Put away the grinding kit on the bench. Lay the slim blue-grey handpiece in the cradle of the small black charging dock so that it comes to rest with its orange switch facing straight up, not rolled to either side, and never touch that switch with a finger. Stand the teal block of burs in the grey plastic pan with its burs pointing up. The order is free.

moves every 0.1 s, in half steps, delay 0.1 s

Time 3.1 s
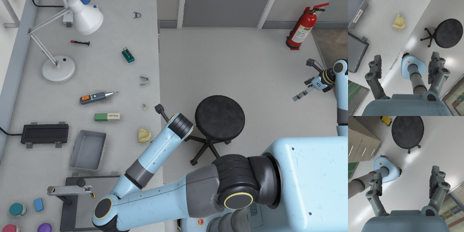C562 R659762424471595511570513570104e679735343 L507752362485595528584497555104e471705281

hold
L488498512500494500500
L468498534503484501495
L449498554504476500500
L439498566506470499494
L433496573507466501500
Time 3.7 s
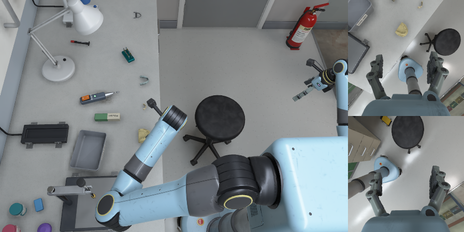C562 R659762425471595511570513570104e679735343 L498752373481594528574495567093e473709286

L430494575508466503493
L428494575506466504500
L428496575506466504493
L430496575506464504500
L430496575507464505494
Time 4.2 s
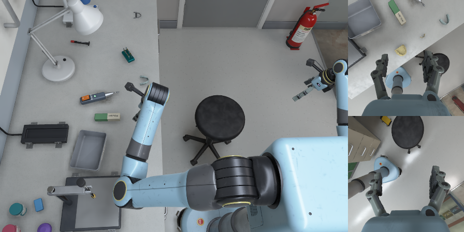C562 R659762425471595511570513570104e679735343 L478751393472593524549492587080e483721304

L430494575507466505500
L430494575507466505493
L428494575508466507500
L428494575506466508494
L431494572506466508500
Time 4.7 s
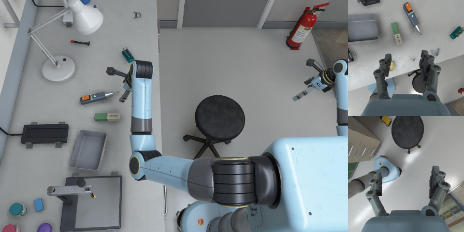C562 R659762425471595511570513570104e679735343 L459750413462591518519489598063e493722328

L432494571506466508495
L435494567505468506500
L442494559504472507500
L449494551504476507500
L458494545504480507500
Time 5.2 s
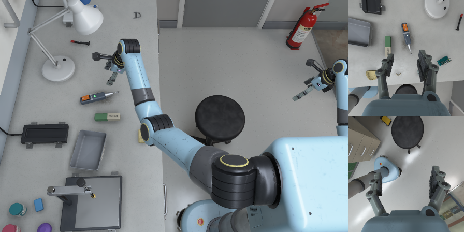C562 R659762425471595511570513570104e679735343 L443749431455589508492487599058e500707352

L465494537504484505500
L472496529504486505500
L483496520
hold
L498498501501500502500
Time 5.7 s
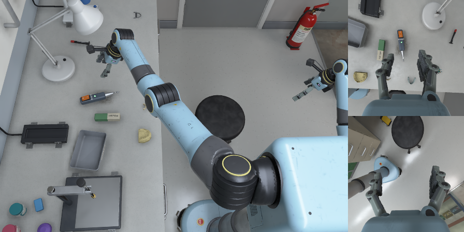C562 R659762425471595511570513570104e679735343 L437748437452588505482485597058e502688364

hold
hold
hold
L500498500
R501502497
R501504497e500506500 Le500502500
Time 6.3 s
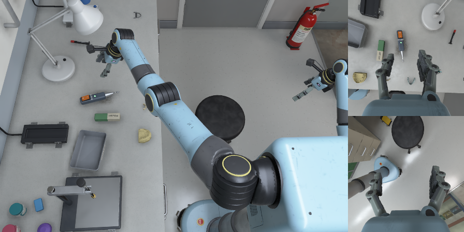C562 R659762425471595511570513570104e679735343 L437748437452587505482484597058e502688364

R500508500e500510500 Le497512499
R500510500e501514502 Le498518496
R500514500e500516500 Le498520496
R499516498e500518500 L499498498e499522498
R501520497e500522500 Le496524497
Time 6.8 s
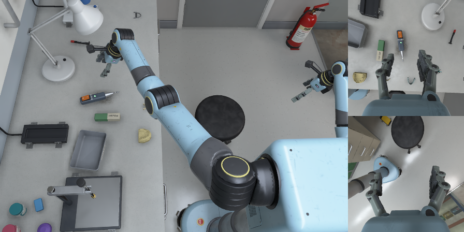C562 R659766425471595511570513570104e679738343 L437748437452587505482484597058e502693364

R502522499e500524500 Le497526499
R500524500e501526502 L500498500e497526499
R500526500e500528500 Le497526499
R499528498e500532500 Le497528499
R499530498e500534500 Le498528501
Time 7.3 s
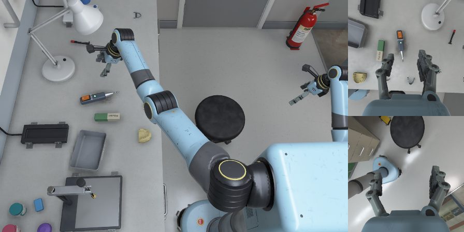C562 R659772425471595511570513570104e679744343 L437748437451587505482484597058e501699363

R500534500e500536500 Le498530501
R502536499e500536500 Le496530502
R502538499e500538500 Le497528504
R500538500e500540500 L500496500e497528504
R500540500e500542500 Le498528505
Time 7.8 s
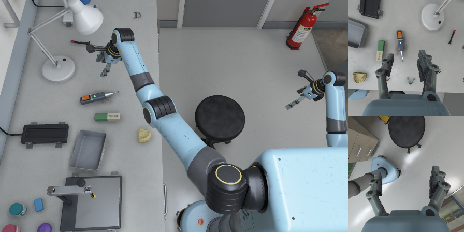C562 R660782425471595511570513570104e679753343 L437748437452587505482484597058e500707363

R499542498e500542500 Le498528505
R501544497e501542497 Le498526505
R502544499e499542498 Le498524505
R500544500e500542500 Le498524505
R500546500e499542498 Le499524507
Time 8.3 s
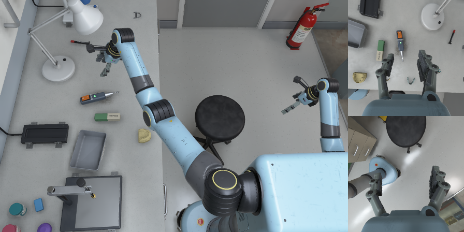C562 R660794424471595511570513570104e679765343 L437748437452587505482484597058e499715364

R499544498e499542498 Le499522507
R501540497e500542500 Le499522507
R502540499e500542500 Le499522507
R500540500e501542502 Le500520509
R500540500e500542500 Le500518509
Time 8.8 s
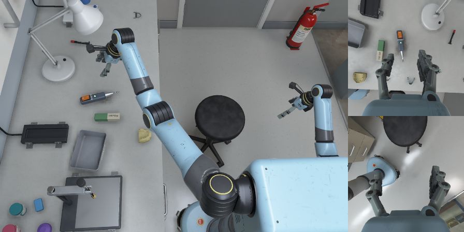C562 R659807425471595511570513570104e679779343 L437748437451587505482484597058e499722366

R499540498e500542500 Le502518508
R502540499e500542500 Le502518508
R500540500e501542502 Le502518508
R500540500e501542502 Le502516508
R499540498e500542500 Le502516508
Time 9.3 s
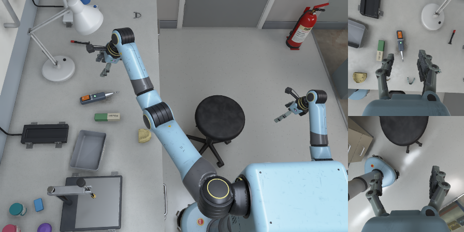C562 R659818425471595511570513570104e679790343 L437748437452587505482484597058e499727368

R501538497e503542501 L500500500e502514508
R502538499e501542502 Le502514508
R500538500e501542502 Le502514508
R500538500e501542502 Le502514508
R500536500e502542504 Le502512508
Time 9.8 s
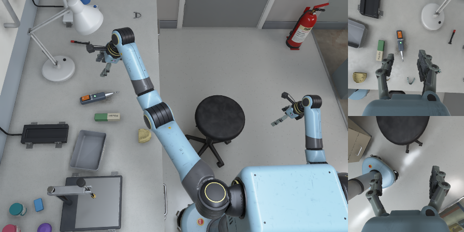C562 R659828424471595511570513570104e680799343 L437748437452587505482484597058e499730370

R500532500e502542504 Le504510507
R499530498e502540504 L502500499e504510507
R499528498e501534502 Le503508505
R500526500e501528502 Le502506504
R500524500e501524502 Le502504504
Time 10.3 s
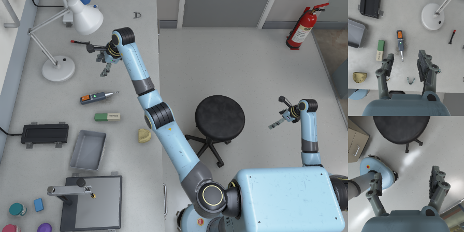C562 R659836424471595511570513570104e680810343 L437748437452587505482484597058e500733372

R502522499e502522499 Le502504504
R502518499e502520499 L500500500e502502504
R499516498e500518500 Le501502502
R499514498e500516500
R500510500e500512500
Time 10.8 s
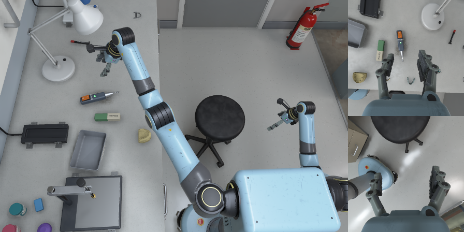C562 R659842424471595511570513570104e680816344 L437748437451587505482484597058e500734373

R500506500e501508502
hold
hold
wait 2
R500502500 L500502500
R500510500e500508500 L500510500e501510502
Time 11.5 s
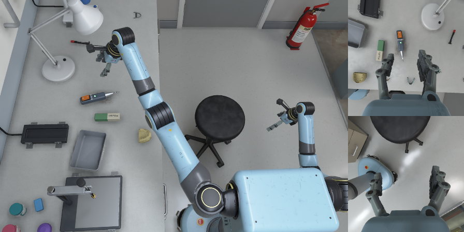C562 R659843424471595511570513570104e680817344 L437748437451587505482484597058e500734373

R501520497e502522499 L500522500e499524503
R501532497e502534499 L500534500e498540505
R500542500e502542499 L500542500e496552506
R500552500e500546500 L500550500e496564506
R499554498e502548499 L500554500e496566506
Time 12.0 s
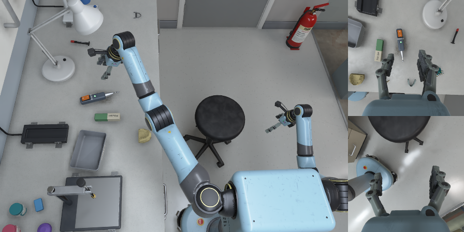C562 R659850424471595511570513570104e680824344 L437755438451587505482484597058e500743374

R501546497e503546501 L499548498e496558506
R502540499e504544503 L501542497e496552506
R500540500500500500500e502544504 L501540497498500501500e496550506
R500542500e501544502 L500542500e496550506
R500540500e502544504 L500538500e496548506
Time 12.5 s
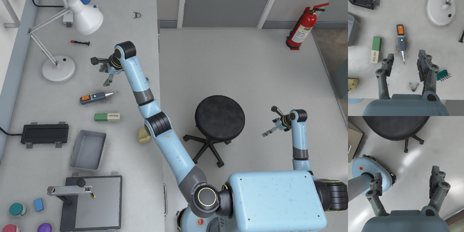C562 R659863424471595511570513570104e681837343 L437768438451587505482485597058e499759375

R501540497e504544503 L501538497e496550506
R501540497e504544503 L501538497e495552507
R502542499e504544503 L500544500e494554505
R500540500e504544503 L500540500e495552507
R500540500e502544504 L499540498e495552507
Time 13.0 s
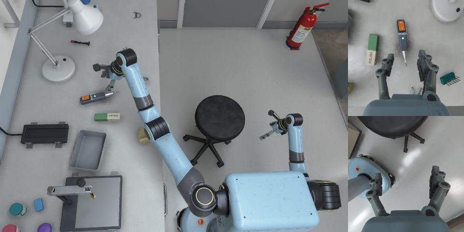C562 R660875424471595511570513570104e682851344 L437781438451587504482485597058e497776377

R500540500e504544503 L501538497e494552505
R500536500e504544503 L501538497e495550507
R500530500e505542506 L501532497e495544507
R500522500e506540508 L499520498502500499500e495534509
Re504524507
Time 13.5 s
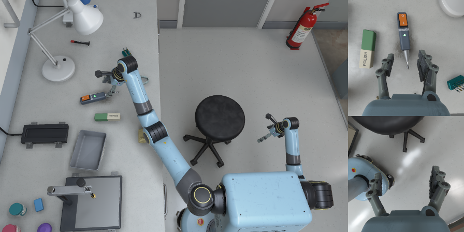C562 R660884424471595511570513570104e683860345 L437790438451587504482485597058e496787379

R500502500 L501500497
L501496497
hold
R500502500
E457500
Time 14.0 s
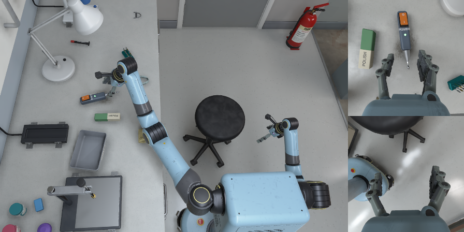C562 R659885424471595511570513570104e683863346 L437790437452587505482484597058e496789379

hold
hold
hold
hold
hold
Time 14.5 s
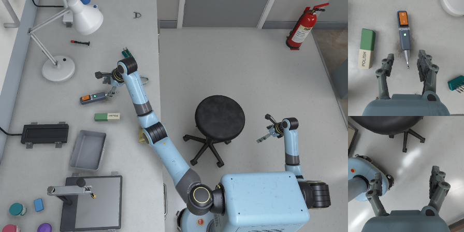C562 R659885425471595511570513570104e683863346 L437791437452587505482485597058e496790379

L497502499500498500500
L483512500497488502500
L467522498492478506500
L463530499492476506500
L464534498493480505500
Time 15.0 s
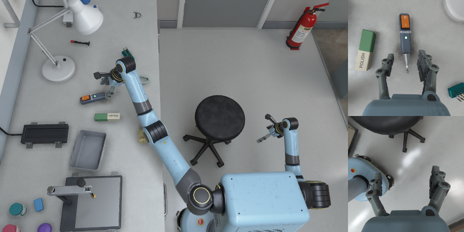C562 R659885425471595511570513570104e683863346 L432794437450586496472488595058e497783380

L471536496495488503500
L475534495
L481528496
L486522497
L493512497
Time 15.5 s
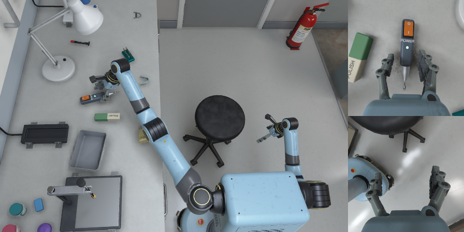C562 R659885425471595511570513570104e683863346 L426803437449585490465490593058e496781379

hold
hold
L500498500501500502462
hold
hold
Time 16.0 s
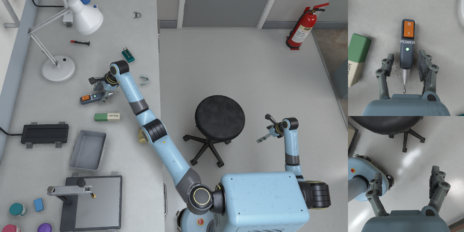C562 R659885425471595511570513570104e683863346 L425804436448585491465489593054e495783379

hold
hold
hold
hold
hold
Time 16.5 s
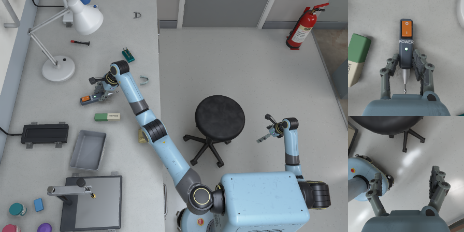C562 R659885425471595511570513570104e683863346 L425804436448585490465489593034e495783379

L501478497
L500452493
L496428483502500499500
L487422475501502497500
L459448458499506496500
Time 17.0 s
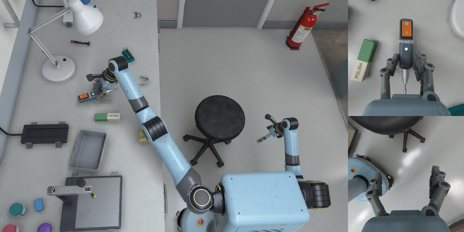C562 R659886425471595511570513570104e683863346 L423792433449586491466490593034e495771378

L434478443499512496500
L418502435501512494500
L419508432499512496500
L424504429501514497500
L425502428502514499500
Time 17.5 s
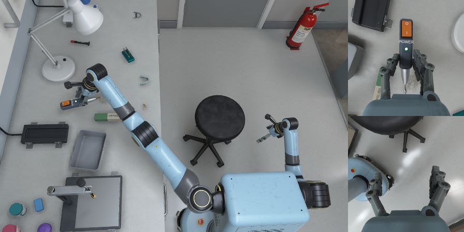C562 R659885425471595511570513570104e683863346 L403791417453588497476491597034e483772368

L428500424501512502500
L431496421499512503500
L435492421499512506500
L439490423499512506500
L448490429499512506500
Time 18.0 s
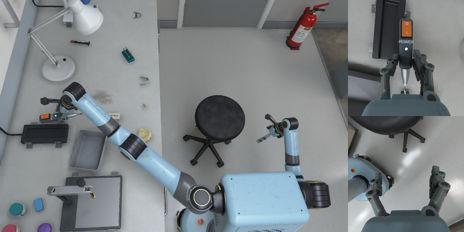C562 R659885425471595511570513570104e683863346 L386790398451587502487491599034e474777358

L458488436499510506500
L466488448499508506500
L473490458498506504500
L485492474
hold
